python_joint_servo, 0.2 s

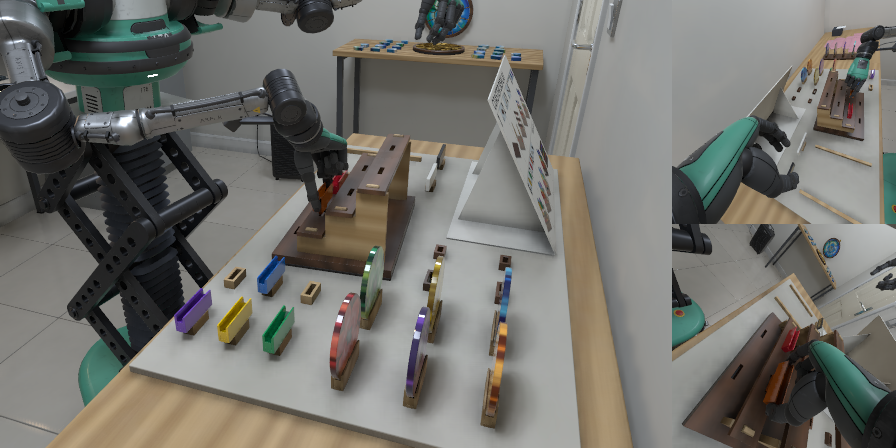R joints 60 36 -60 89 90 -69 -67, 502 -51 111, 21 5 -98, -24 97 0, 42, tips 16 10 124, 14 89 125, 6 45 63, -10 42 56, -22 42 51. L joints 64 60 -21 65 97 -101 -26, 501 429 315, -22 -31 -92, -82 57 0, 40, tips 15 -19 125, 23 -74 125, 6 -74 125, -10 -40 66, -22 -39 59. Torso joints 287. Base. Camera 929 -804 501, -42 78 -46, 88 47 1
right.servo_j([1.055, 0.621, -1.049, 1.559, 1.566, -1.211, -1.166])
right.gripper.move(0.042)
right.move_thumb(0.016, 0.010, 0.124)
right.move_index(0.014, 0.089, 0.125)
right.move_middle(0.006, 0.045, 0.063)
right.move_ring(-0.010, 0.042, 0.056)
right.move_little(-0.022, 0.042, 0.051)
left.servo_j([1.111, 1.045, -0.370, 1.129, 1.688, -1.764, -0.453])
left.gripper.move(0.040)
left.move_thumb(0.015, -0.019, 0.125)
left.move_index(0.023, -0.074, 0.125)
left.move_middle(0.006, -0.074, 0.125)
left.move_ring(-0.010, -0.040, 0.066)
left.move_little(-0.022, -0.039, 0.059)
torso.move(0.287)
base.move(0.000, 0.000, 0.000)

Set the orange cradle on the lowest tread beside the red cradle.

right.servo_j([1.051, 0.619, -1.051, 1.556, 1.564, -1.208, -1.170])
right.gripper.move(0.027)
right.move_thumb(0.015, 0.032, 0.121)
right.move_index(0.016, 0.067, 0.124)
right.move_little(-0.021, 0.042, 0.051)
left.move_ring(-0.010, -0.041, 0.066)
